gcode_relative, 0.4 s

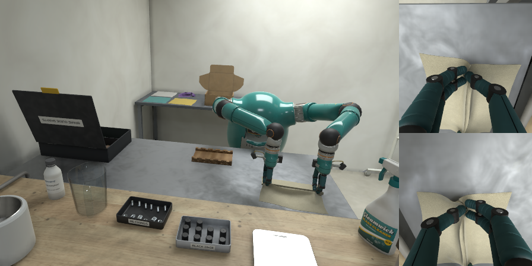R 608 21 35, 0 0 -100, -100 5 0, 0, tips 0 -8 144, 12 7 145, -12 7 145. L 619 228 36, 0 1 -100, 100 -5 0, 0, tips 0 7 147, 12 -6 147, -12 -5 147. Base. Camera 1613 -125 621, -92 -15 -36, -17 98 3

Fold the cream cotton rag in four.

T1 G91 G1 X-0.1 Y0.0 Z7.5
T2 G91 G1 X-0.1 Y0.3 Z8.6
